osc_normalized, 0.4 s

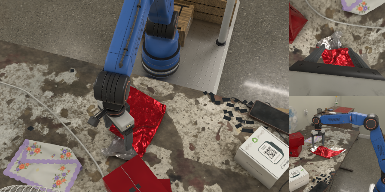R 1010 -19 797, 1 0 -100, -55 -83 -1, 101. Camera 1545 244 1914, -53 -17 -83, -30 95 0

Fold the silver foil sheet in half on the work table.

[-0.027, -0.066, 0.001, 0.005, 0.015, -0.431, -0.66]
